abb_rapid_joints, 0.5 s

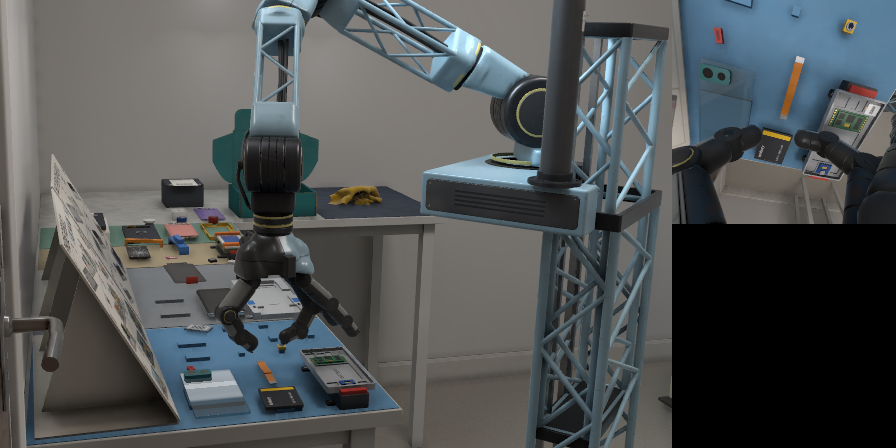R joints -35 59 52 109 -65 48 -117, 238 597 873, -1 -1 -100, -49 -87 1, 36, tips 0 -37 161, 30 124 157, 0 22 160, -30 125 157. Torso joints 572. Base. Camera -504 1652 1336, 50 -84 -21, -85 -52 3
MoveAbsJ [-34.6,59.5,52.2,109.0,-64.8,48.3,-117.4], vmax, fine, tool0;
g_MoveTo 36.0;
Set_thumb [0.0,-37.3,161.1];
Set_index [30.3,124.5,156.7];
Set_middle [0.0,22.0,160.0];
Set_ring [-30.3,124.5,156.8];
Set_torso [572.1];
Set_base [0.0,0.0,0.0];

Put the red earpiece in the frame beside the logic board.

MoveAbsJ [-32.5,60.8,52.4,106.1,-64.4,50.2,-125.6], vmax, fine, tool0;
g_MoveTo 19.6;
Set_thumb [0.0,-24.8,157.8];
Set_index [30.3,124.1,157.3];
Set_middle [0.0,17.9,160.0];
Set_ring [-30.3,124.9,156.4];
